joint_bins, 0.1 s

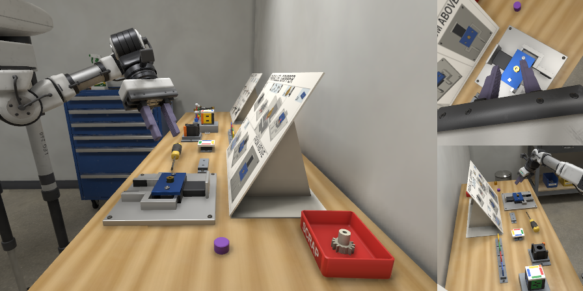R joints -60 109 77 121 86 60 -32, 733 -111 947, 48 -34 -81, -60 -80 -2, 34. Torso joints 504. Base. Camera 936 -595 1065, -18 94 -28, 98 18 -1

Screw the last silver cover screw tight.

133 122 125 139 158 145 87 79 128 128 128 128
